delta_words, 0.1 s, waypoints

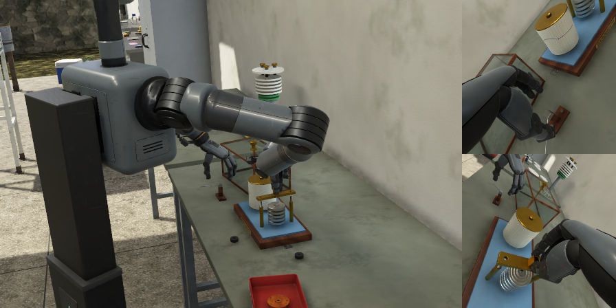R 104 679 1566, 1 99 13, 8 -13 99, 0, tips 16 38 123, 25 61 126, 6 47 122, -14 43 56. L -84 745 1858, 0 100 0, -99 0 17, 64, tips 17 -6 124, 27 -87 125, 6 -87 124, -16 -87 121. Base. Camera 837, -2 34 94, 100 6 0

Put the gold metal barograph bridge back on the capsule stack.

R down 2 near 2 tipaway 2 tipleft 2t504523491i499481493m500496497r500500500 L away 1 tipaway 0 open 1t500500500i500500500m500499501r500499500 B500500500
